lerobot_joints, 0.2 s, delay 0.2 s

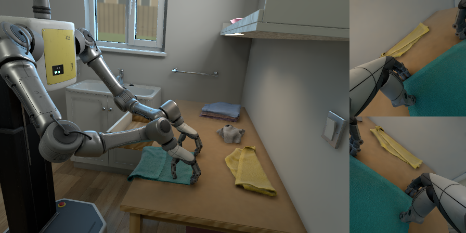R joints 39 29 -57 86 15 -65 64, 702 -132 817, 2 0 -100, 100 0 2, 54, tips 13 15 134, 25 86 135, 6 86 135, -11 86 131. L joints 32 14 -41 81 3 -69 50, 703 89 817, 3 0 -100, -100 0 -3, 55, tips 13 -15 134, 25 -86 135, 7 -86 136, -12 -87 131. Torso joints 798. Base. Camera 735 -962 1363, -10 94 -33, 99 14 8
{"right_j1.pos": 38.9, "right_j2.pos": 29.2, "right_j3.pos": -56.9, "right_j4.pos": 86.2, "right_j5.pos": 14.6, "right_j6.pos": -65.1, "right_j7.pos": 63.9, "right_grip.pos": 52, "right_thumb_x.pos": 12.8, "right_thumb_y.pos": 15.3, "right_thumb_z.pos": 133.7, "right_index_x.pos": 25.0, "right_index_y.pos": 85.5, "right_index_z.pos": 135.0, "right_middle_x.pos": 6.3, "right_middle_y.pos": 85.7, "right_middle_z.pos": 135.2, "right_ring_x.pos": -11.4, "right_ring_y.pos": 86.4, "right_ring_z.pos": 131.4, "left_j1.pos": 32.4, "left_j2.pos": 13.9, "left_j3.pos": -40.6, "left_j4.pos": 81.4, "left_j5.pos": 3.0, "left_j6.pos": -69.4, "left_j7.pos": 49.6, "left_grip.pos": 53, "left_thumb_x.pos": 12.8, "left_thumb_y.pos": -15.3, "left_thumb_z.pos": 134.1, "left_index_x.pos": 24.8, "left_index_y.pos": -86.0, "left_index_z.pos": 135.4, "left_middle_x.pos": 6.5, "left_middle_y.pos": -86.2, "left_middle_z.pos": 135.7, "left_ring_x.pos": -11.7, "left_ring_y.pos": -86.6, "left_ring_z.pos": 131.5, "t1.pos": 797.9, "forward.pos": 0.0, "left.pos": 0.0, "turn_left.pos": 0.0}

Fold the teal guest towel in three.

{"right_j1.pos": 38.4, "right_j2.pos": 29.1, "right_j3.pos": -57.1, "right_j4.pos": 85.9, "right_j5.pos": 13.6, "right_j6.pos": -64.3, "right_j7.pos": 64.4, "right_grip.pos": 45, "right_thumb_x.pos": 13.8, "right_thumb_y.pos": 20.3, "right_thumb_z.pos": 134.3, "right_index_x.pos": 25.0, "right_index_y.pos": 81.5, "right_index_z.pos": 135.0, "right_middle_x.pos": 6.3, "right_middle_y.pos": 80.7, "right_middle_z.pos": 135.2, "right_ring_x.pos": -11.4, "right_ring_y.pos": 81.4, "right_ring_z.pos": 131.4, "left_j1.pos": 32.2, "left_j2.pos": 13.8, "left_j3.pos": -40.7, "left_j4.pos": 81.1, "left_j5.pos": 2.5, "left_j6.pos": -68.7, "left_j7.pos": 50.0, "left_grip.pos": 45, "left_thumb_x.pos": 13.7, "left_thumb_y.pos": -20.0, "left_thumb_z.pos": 134.0, "left_index_x.pos": 24.8, "left_index_y.pos": -81.0, "left_index_z.pos": 135.4, "left_middle_x.pos": 6.5, "left_middle_y.pos": -81.2, "left_middle_z.pos": 135.7, "left_ring_x.pos": -11.7, "left_ring_y.pos": -81.6, "left_ring_z.pos": 131.5, "t1.pos": 796.8, "forward.pos": 0.0, "left.pos": 0.0, "turn_left.pos": 0.0}
